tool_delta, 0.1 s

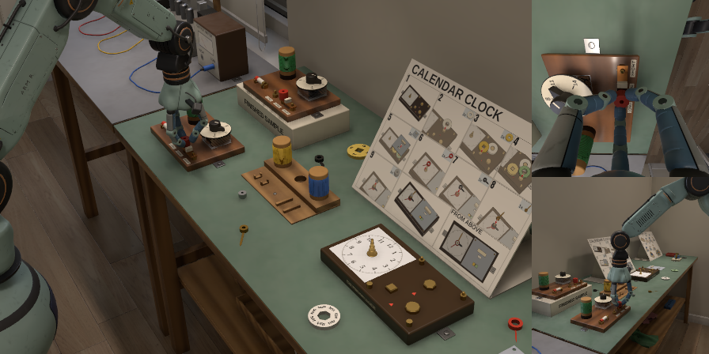R -243 924 1559, 0 100 0, -100 0 -1, 16, tips 0 -15 146, 16 8 147, -15 8 147. Camera 979, -3 56 83, 100 6 0

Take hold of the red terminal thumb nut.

R501500500500500559485t500509496i485493492m514492492
